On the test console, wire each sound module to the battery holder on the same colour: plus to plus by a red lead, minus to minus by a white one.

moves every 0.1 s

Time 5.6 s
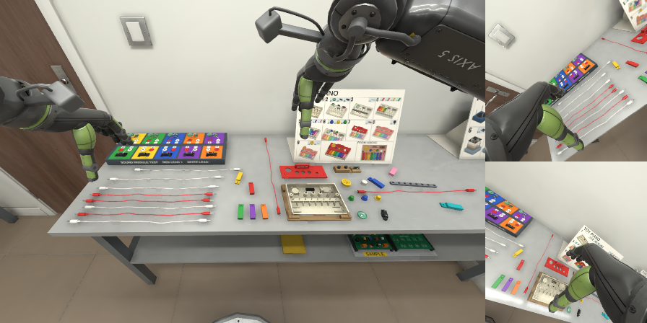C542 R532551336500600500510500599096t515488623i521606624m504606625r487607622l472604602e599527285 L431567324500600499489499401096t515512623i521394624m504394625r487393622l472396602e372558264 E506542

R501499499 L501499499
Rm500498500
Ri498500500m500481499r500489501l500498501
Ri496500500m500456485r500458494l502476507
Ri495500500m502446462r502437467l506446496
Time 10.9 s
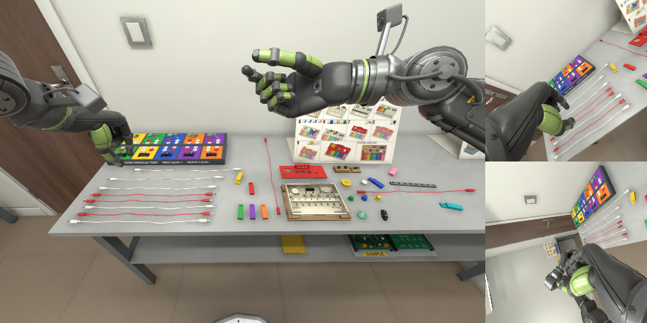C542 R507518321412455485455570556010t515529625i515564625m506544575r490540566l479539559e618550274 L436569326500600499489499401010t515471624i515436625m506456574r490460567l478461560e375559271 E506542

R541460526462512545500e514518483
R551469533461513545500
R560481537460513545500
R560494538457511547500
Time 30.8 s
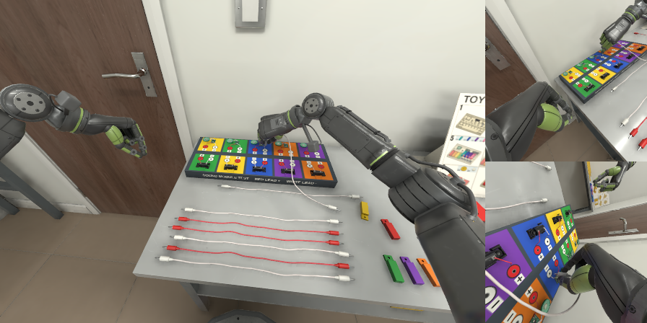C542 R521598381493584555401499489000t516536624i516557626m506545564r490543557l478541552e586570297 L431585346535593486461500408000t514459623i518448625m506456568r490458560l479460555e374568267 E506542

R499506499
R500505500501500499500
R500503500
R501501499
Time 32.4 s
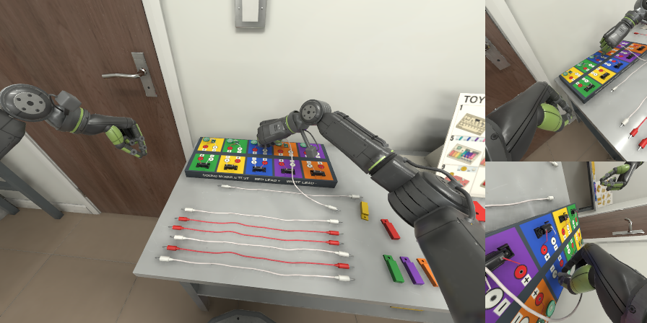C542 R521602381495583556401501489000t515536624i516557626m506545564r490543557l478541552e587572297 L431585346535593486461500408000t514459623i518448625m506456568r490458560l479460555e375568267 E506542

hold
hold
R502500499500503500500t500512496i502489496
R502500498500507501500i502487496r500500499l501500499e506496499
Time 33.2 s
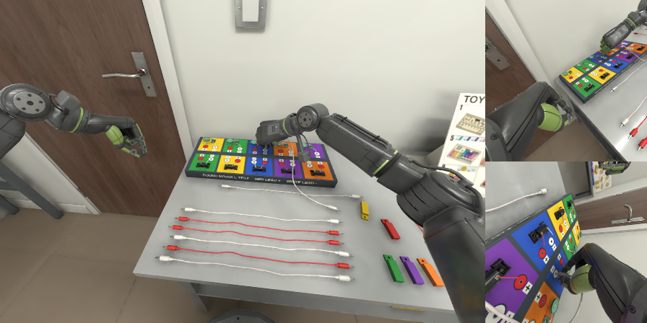C542 R521602381504582557400500507000t515536624i516556626m506545563r490543556l479541551e590571296 L431585346535593486461500408000t514459623i518448625m506456568r490458560l479460555e375568267 E506542

R502501499500508500500t503523491i504477490
Rt503525490i505475488
Rt503526489i505474487
hold
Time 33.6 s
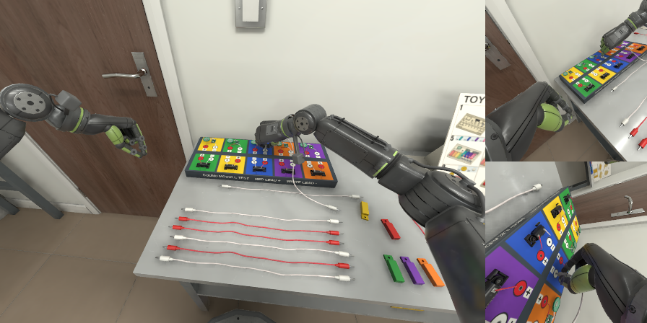C542 R521603380508582556401500514000t515537624i516557626m507545563r490543556l479541551e590571296 L431585346535593486461500408000t514459623i518448625m506456568r490458560l479460555e375568267 E506542

hold
R502502499500505499500
R502503499499512499500
R501503499499517500500
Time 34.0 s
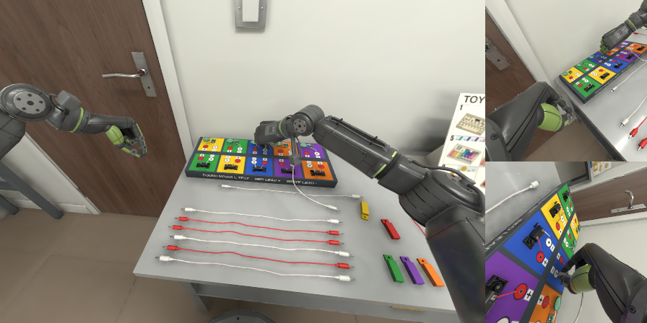C542 R521603380513583555403500522000t514537624i516556625m507545563r490543556l479541551e590570296 L431585346535593486461500408000t514459623i518448625m506456568r490458560l479460555e375568267 E506542

R501504500500518500500
R502504500500514499500
R503504499500507499500
hold
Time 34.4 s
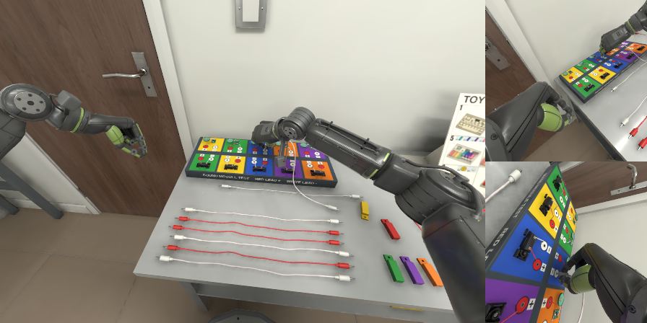C542 R521603380522582552408499540000t514537624i516556625m507545563r490543556l479541551e589570297 L431585346535592486461500408000t514459623i518448625m506456568r490458560l479460555e375568267 E506542

hold
hold
R504503499499498499500
R503502500499495499500t505525489
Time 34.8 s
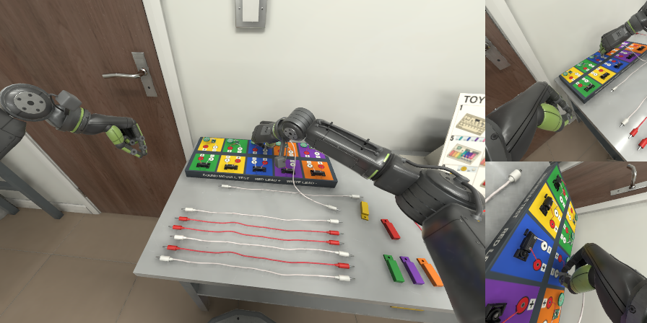C542 R521603380522582552408499539000t514537624i516557625m507545563r490543556l479541551e589570296 L431585346535593486461500408000t514459623i518448625m506456568r490458560l479460555e375568267 E506542

R503502500499494499500
R503501500499494499500
R503501500499494499500
R503501500500495500500
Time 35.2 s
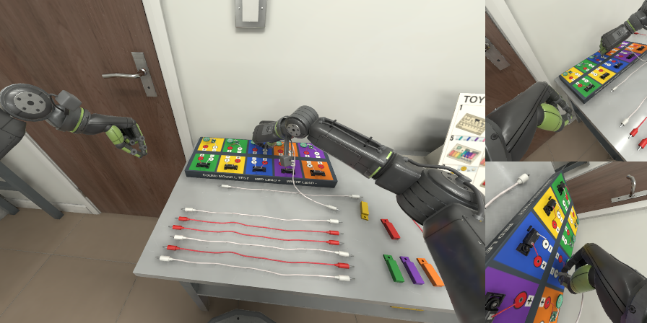C542 R521603381518582554405500531000t515537624i516556625m507545563r490543556l479541551e589570296 L431585346535593486461500408000t514459623i518448625m506456568r490458560l479460555e375568267 E506542

R502501499500500500500
R501502499500507500500
R501503499500510499500
R501504499500510499500
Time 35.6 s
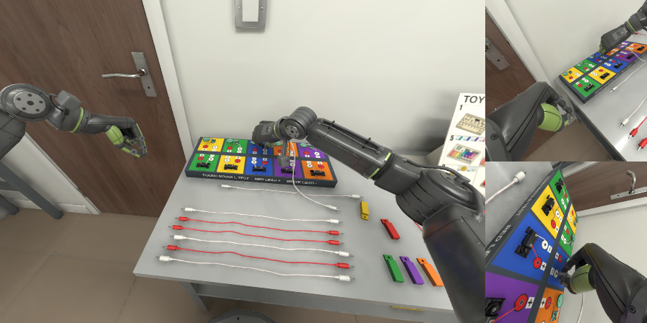C542 R521603381521582553407500537000t515537624i516556625m507545563r490543556l479541551e589570296 L431585346535593486461500408000t514459623i518448625m506456568r490458560l479460555e375568267 E506542

R502503500499507500500
R502503500499503500500
hold
hold
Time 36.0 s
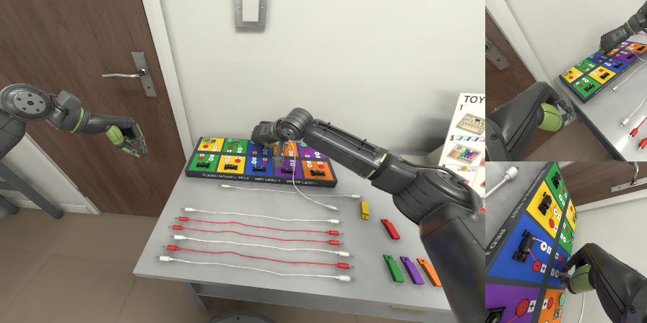C542 R521604381523583551409499542000t515537624i516556625m507545563r490543556l479541551e588570297 L431585346535593486461500408000t514459623i518448625m506456568r490458560l479460555e375568267 E506542

R502501498500499499500
R503502499500494499500t505528487i505473486
R503503499499489499500i505472486
R504504499499486500500
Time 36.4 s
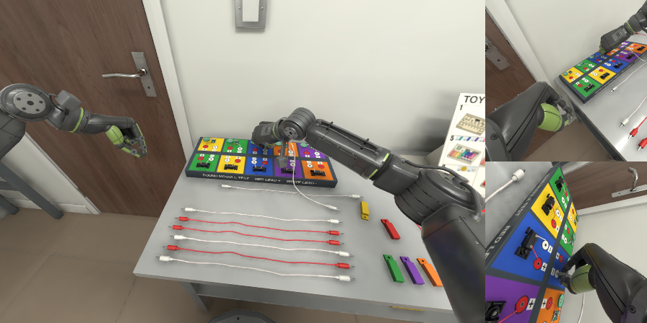C542 R521604381520582553406500535000t515537624i516556625m507545563r490543556l479541551e589570296 L431585346535593486461500408000t514459623i518448625m506456568r490458560l479460555e375568267 E506542

R504505499499484500500e505498498
R505505499499484500500e503500499
R505506500499485499500
R504506500499490499500
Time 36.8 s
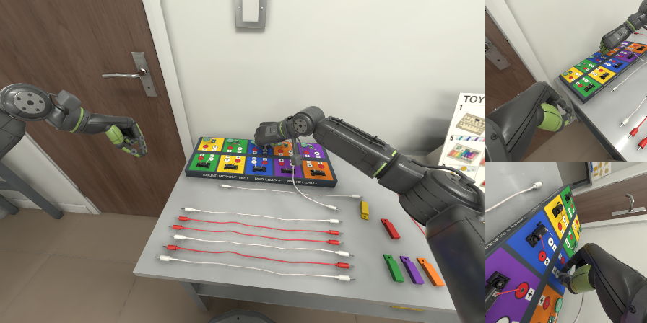C542 R521604381507582556401500513000t514538624i516556625m507545563r490543556l479541551e590570296 L431584347535593486461500408000t514459623i518448625m506456568r490458560l479460555e375568267 E506542

hold
R503505499
hold
hold
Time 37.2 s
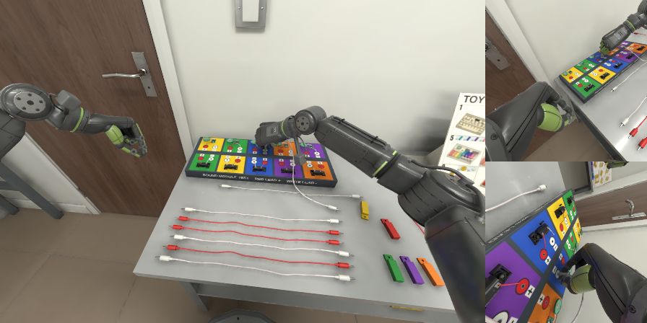C542 R521604381506582557400500510000t514538624i516556625m507545563r490543556l479541551e590570296 L431584347535593486461500408000t514459623i518448625m506456568r490458560l479460555e375568267 E506542

R505508500499493500500t507530486i506470484
R506510500499486499500t507531485i506469483
R507513500499483499500
R507514501499484499500t507531484
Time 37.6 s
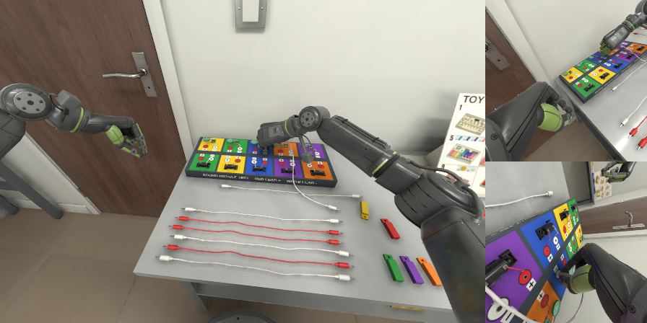C542 R522605381496582557400500494000t514538624i516557625m507545563r490543556l479541551e589572296 L431584347535593486461501408000t514459623i518448625m506456568r490458560l479460555e375568268 E506542

R506513501499489499500
hold
R504510500
hold
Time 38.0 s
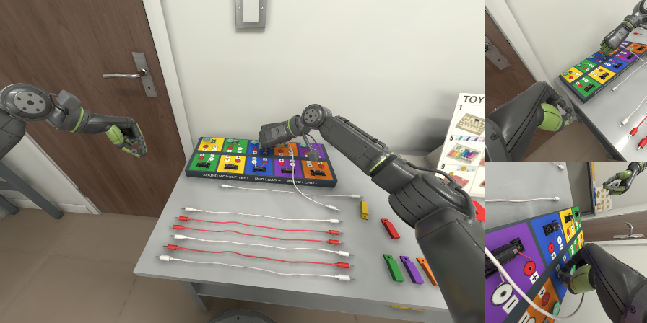C542 R522605382491582557401500484000t514539623i516557626m507545563r490543556l479541551e587573297 L431584347535593486461501408000t514459623i518448625m506456568r490458560l479460555e375568268 E506542

hold
Rt507528487i507469484
R503507500t503514495i503484494
R501504500t500499500i500501500
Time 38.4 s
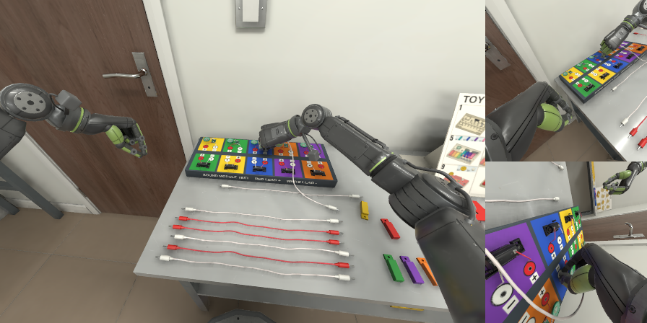C542 R522605381491582557401500484000t514538624i516557626m507545563r490543556l479541551e587573297 L431584347535593486461501408000t514459623i518448625m506456568r490458560l479460555e375568268 E506542

R500500500t500498500i500502500
R499495497t500496500i499504500
R500483491t501493500i499506500m500499503r500499502l500499501
R502471484t501493500r500497503l500499503
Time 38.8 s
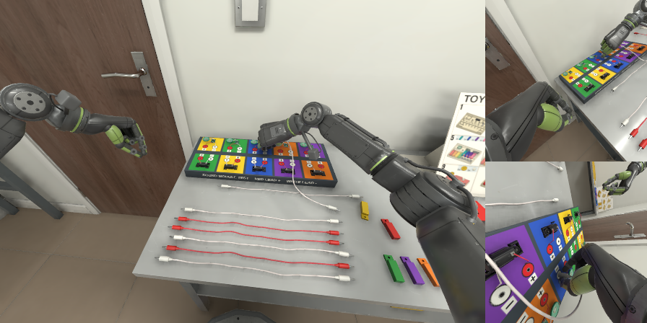C542 R521603379492583556401501485005t514533624i515562626m507545564r490542557l478541551e588571296 L431584346535592485461500408000t514459623i518448625m506456568r490458560l479460555e375568267 E506542

R503462481500500501500m500499507r500498506l501497504e517481495
R503461481i500501500m500500505r500500504l501499505e514481496
R502474488m500500504r500500503
Rt500500501m500500502r500500502l500500503
